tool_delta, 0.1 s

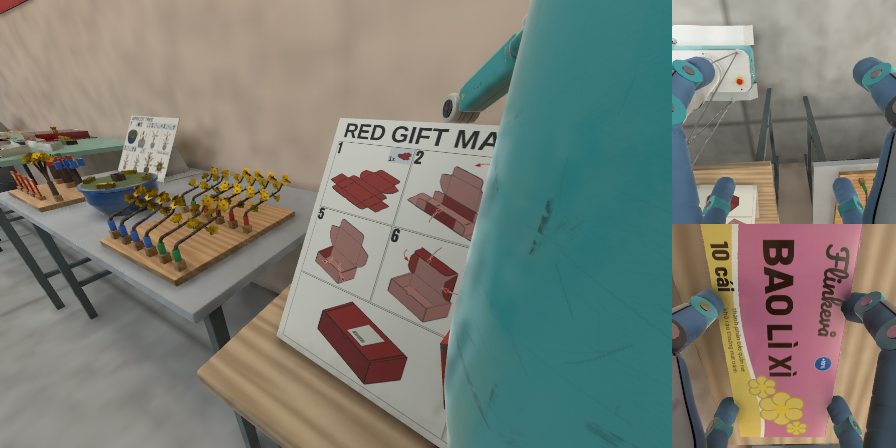R 304 237 673, -1 100 1, -97 -1 -24, 98, tips 0 -56 124, 54 0 124, 0 55 123, -58 0 124. L -403 -59 -112, -1 100 2, -98 0 -21, 113, tips 0 63 123, 63 0 123, 0 -63 123, -64 0 123. Base. Head -57 27. Camera 1068, 0 45 89, 100 0 0

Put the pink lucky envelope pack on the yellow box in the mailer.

R502508489500500500484t500523499i467499496m500464495r537499496 L500500500500500500501t500500500i500500500m500500500r500500500 B500500500 E501500
